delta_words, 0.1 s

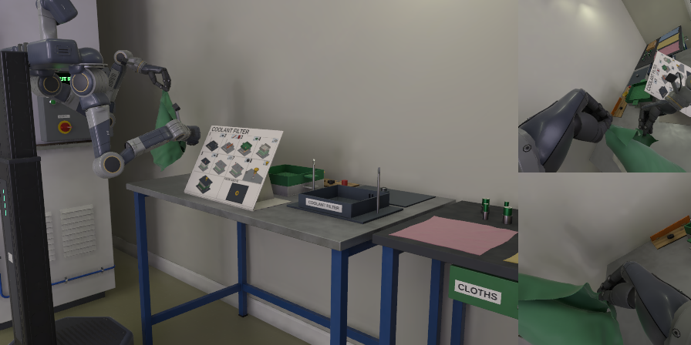R -327 191 2102, -46 25 85, 88 0 47, 0, tips 14 46 125, 21 52 126, 3 50 127, -13 47 122, -28 49 109. L -412 -7 2137, 42 91 -4, -90 42 10, 0, tips 17 -46 120, 22 -52 126, 5 -42 123, -12 -47 122, -27 -49 109. Base. Camera 1270, 0 17 99, 100 1 0

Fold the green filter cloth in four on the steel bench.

R right 6 up 5 near 9 tipaway 0t509546471i498474486m502485491r500500500l500500500 L right 0t504470481i495528485m500508495 B500500500
